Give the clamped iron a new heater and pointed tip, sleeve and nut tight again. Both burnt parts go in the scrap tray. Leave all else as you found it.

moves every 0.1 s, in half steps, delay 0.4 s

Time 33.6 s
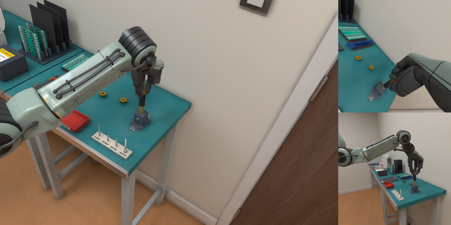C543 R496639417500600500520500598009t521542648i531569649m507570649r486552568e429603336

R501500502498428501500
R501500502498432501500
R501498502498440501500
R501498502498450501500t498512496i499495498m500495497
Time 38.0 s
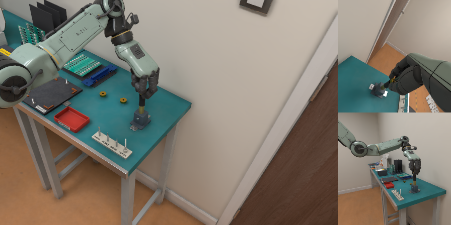C543 R496639418501600501579500439011t519541649i531570650m508572651r487548579e424593360

R499498498502424499500t501518494i498490497r500501497
R499498498500426500500t501520493i498489496m500491496r500501497
R499498498500428500500r500501497
R499498498502430499500r500501497
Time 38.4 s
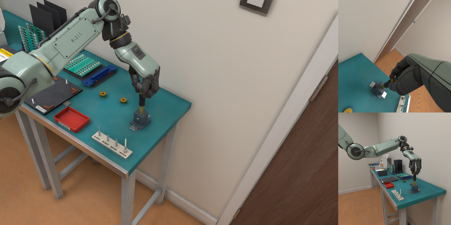C543 R496639418499600500594501465009t520542648i531570650m508571650r487548574e421599354

R499498498502432499500m499490496
R499498498502434499500
R502498499502434499500t500519493i498490496r500502499
R502498499501436502500
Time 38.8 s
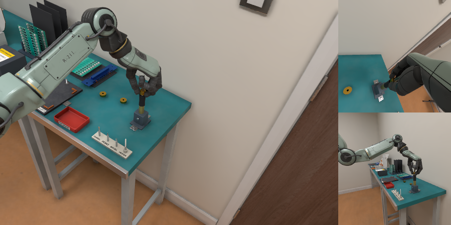C543 R496639418499600499598501520009t520542648i531569650m508571650r487549570e417605342

R502498499501436502500
R502498499503434501500
R502498499502434499500
R502498499500432500500
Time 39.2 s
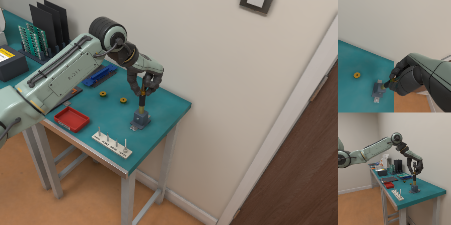C543 R496639417500600499575500566009t520542648i531569650m507570650r487551568e419607335

R503498501501428502500
R503498501501426502500
R503498501501426502500
R503498501501424502500
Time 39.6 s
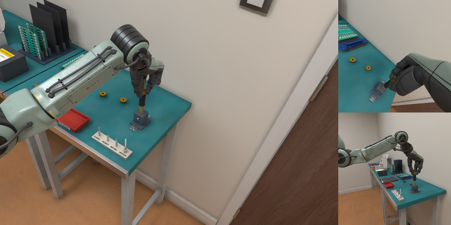C543 R496639417501600500535500594009t520542648i531569650m507570650r487552568e426605335

R503498501501422502500
R503498501500426500500
R501498502500432500500
R501498504498440501500t499520493i498491497m500491496
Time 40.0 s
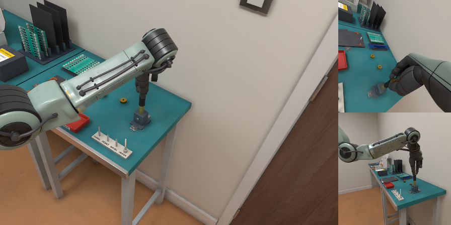C543 R496639417500600500480500598009t520542648i531569649m507570650r487552568e438598340

R501498504498448501500t499514495i499494498m500494497
R499498503500464500500t500504499i500498499m500498499
R499498503501478502500t500499500i500500499m500501500
Ri500501500
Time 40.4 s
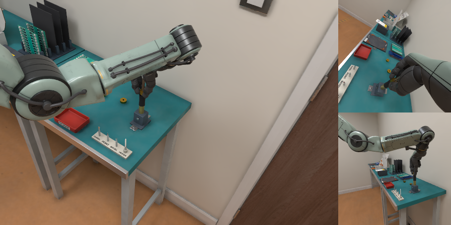C543 R496639417501600500431500573009t520542648i531569649m507570650r487552568e451584349

Rt500500499m500501500
Rt499500500i500501500m500501500
Rt499498500i499503500m500504500
Rt499495500i499507500m500506500r500498504
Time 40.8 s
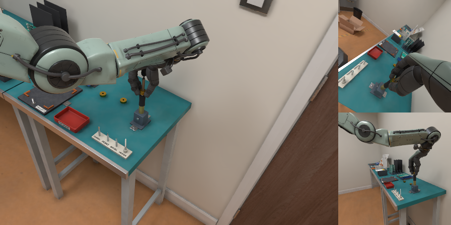C543 R497639417500600500413500550011t520540649i531569649m507571650r487552568e457574355

R500500500500506500500t499495500r500497507
R500500500500514500500m501503500r500497508
R499500498500530500500t500499500r500499507
R500498500500544500500t500501500r500500505
R497500499500556500500
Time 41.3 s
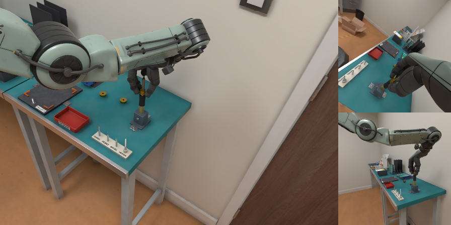C543 R496638417500600500413500549018t520537649i530573650m507575650r487552568e457573356

R499500498499564498500r500500502
R497502499500572500500
R498500501502576499500
R497500499500576500500
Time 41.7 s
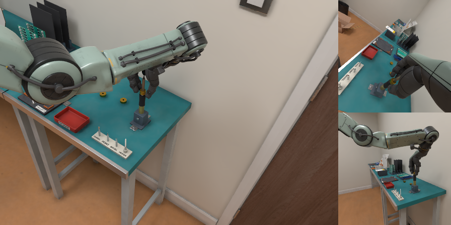C543 R497638417500600500426500567025t520534649i530577650m508578650r487549578e453581351

R497500499500574500500
R500502500499572498500
R498502501499570498500
R498500501500568500500
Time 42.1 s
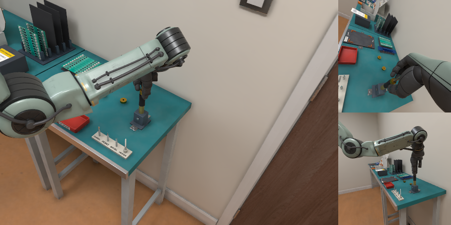C543 R496638417500600500471500596024t520535649i530577650m508578650r487549580e441595341

R498500501500566500500
R499502503499564498500
R499502503499564498500
R499500503499564498500
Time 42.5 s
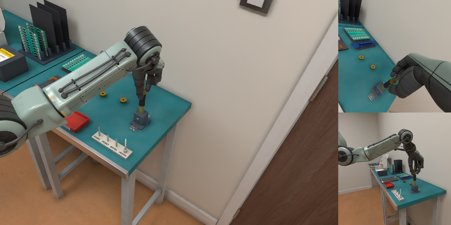C543 R496638417500600500527500596024t520535649i530578650m508578650r487549580e428604336

R498500501499562498500
R498502501498564501500
R498502501498566501500
R501502502498568501500
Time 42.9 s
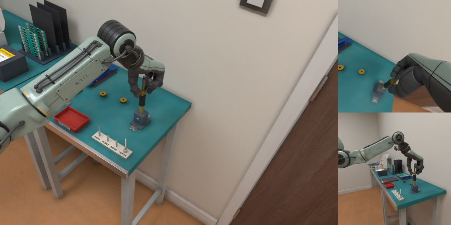C543 R496638417499600500570500571024t520535649i530578650m508578650r487549580e420607335

R501502502498570501500t500501500m500499500
R499500503498572501500t500505500i500496500m500495500
R499500503498574501500
R499500503496574501500t500504500m500495500
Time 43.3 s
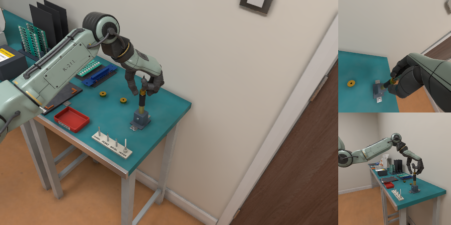C543 R496638417500600501596500529024t520535649i530578650m508578650r487549580e417606339

R501500502496568501500t500504500i500496500m500495500
R501500502498552501500t500504500i500496500m500495500
R498500501498532501500t500499500i500496500m500500499
R498498501498506501500t500503499i500499500m500497499
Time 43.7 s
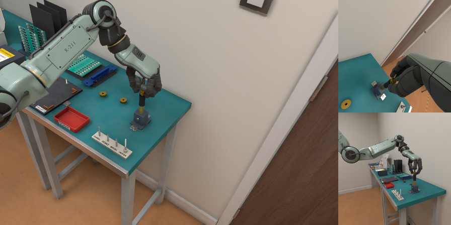C543 R496638418500600502597500474017t520538649i530575650m508574650r487549580e419601350

R498500501498484501500t501512496i499496498m499493497r500500498
R497500499500460500500t502517495i499494498m499491497r500500496
R499500498500440500500t501515495
R499500498500430500500t501515495i499493497m500491496r500500496
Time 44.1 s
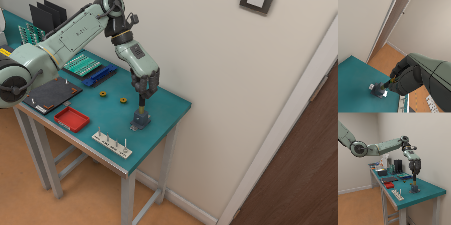C543 R496638418501600501579500439013t519540649i531572650m508572651r487549580e424593360

R499500498500426500500t500517495i499492497m500491496r500500497
R500500500500426500500t500518494i498491497m500490495r500500497
R500498500503428501500t500520493m500489495r500501497
R500498500503430501500r500501497
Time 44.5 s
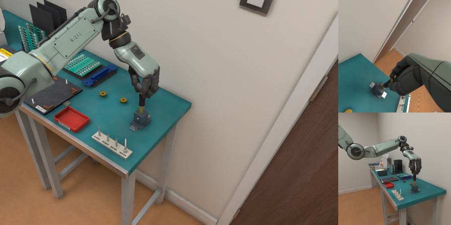C543 R496638418500600500593500463010t521542648i531571650m508571650r487549576e421599354

R500500500502432499500r500501497
R500500500502434499500
R500500500500436500500r500501497
R500500500500438500500
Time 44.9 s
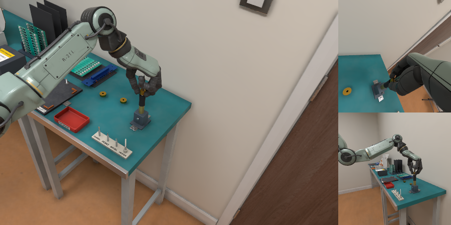C543 R496638417500600500598500518009t521542648i530571649m508571650r487549572e417605342

R500500500500438500500
R500500500501436502500
R500500500501434502500
R500500500500432500500
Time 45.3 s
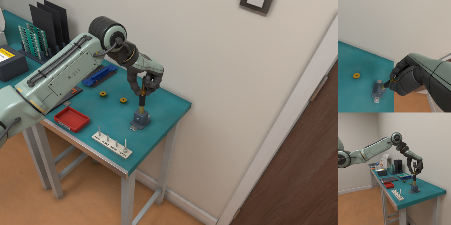C543 R496638417500600500577500564009t521542648i530570649m508571650r487550569e419607336

R501500502500430500500
R501500502501428502500
R501500502501426502500
R501500502500424500500
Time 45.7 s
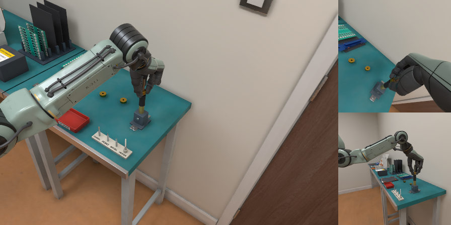C543 R496638417500600500537500593009t520542648i530570649m509571650r487551568e426605335

R501500502500424500500
R501500502498428501500
R501500502498432501500
R499500503498438501500t499520493i499492497r500501500
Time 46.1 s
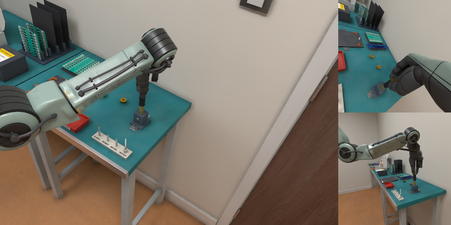C543 R496638417500600500483500598009t521542648i530570649m509570650r487551568e438598340

R499500503498446501500t499516495i499493498m499492497
R499500503498460501500t500506498i500498499m500497499
R498498501500476500500t500499500i499500500m500501500r500499500
R498500501500490500500i499501500
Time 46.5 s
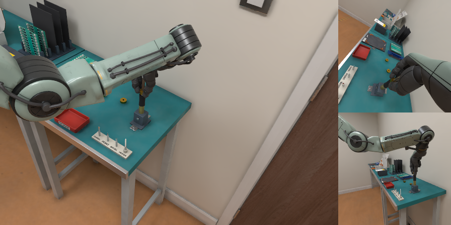C543 R497638417500600500433500574009t521542648i530570649m509570650r487551568e451585349

R498500501m500501500
Rt500500499i500501500m500501500
Rt500499500i500503500m500503500
Rt499496500i500507500m500507500r500499503
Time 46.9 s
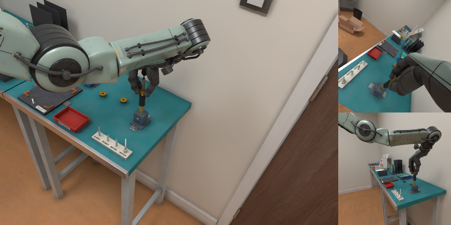C543 R497638417500600501413499550011t521540649i531571650m508571650r487552568e457574355

Rt499495500r500499506
R500500500499502498500i501503500m500503500r500499508
R499500498499510498500t499499500r500499507
R499500498500522500500r500499506
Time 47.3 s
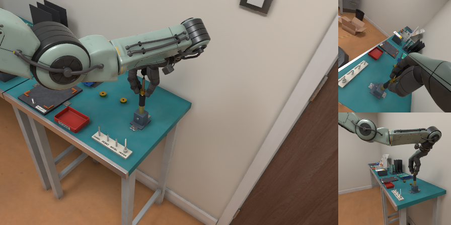C543 R496638417500600500413499549015t521538649i530573650m508573650r487551568e457573356

R500500500500538500500
R500500500500550500500
R497502499500560500500r500500501
R499502498500568500500
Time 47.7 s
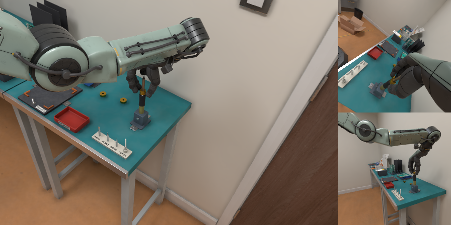C543 R496638417500600500415500552025t520534649i531578650m508578650r487549575e456575355

R499500498500572500500
R498500501502576499500
R498502501502576499500
R498500501500574500500
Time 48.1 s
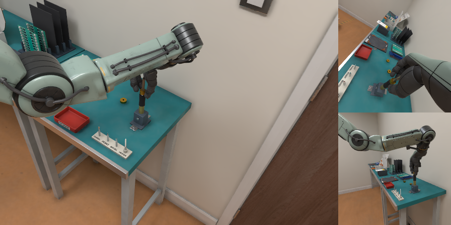C543 R496638417500600499439501579024t520534649i531578650m508578650r487548579e449587347

R498500501500572500500
R498502501499570498500
R498502501499566498500
R498500501499564498500
